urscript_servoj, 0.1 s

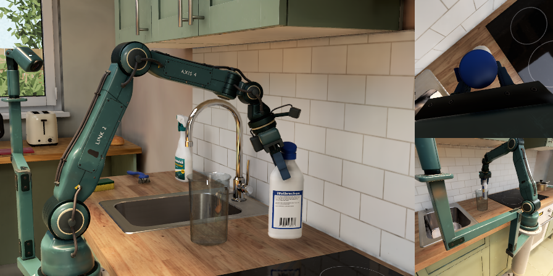R joints 6 20 90 16 48 13, 525 -111 1113, 33 -22 -92, -54 -84 0, 48. Camera -323 -1019 1379, 55 82 -14, 83 -56 0
servoj([0.1017, 0.3547, 1.5707, 0.2756, 0.8302, 0.2290])
rq_move(143)

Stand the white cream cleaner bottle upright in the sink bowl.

servoj([0.0059, 0.3537, 1.5320, 0.2759, 0.8578, 0.1971])
rq_move(157)
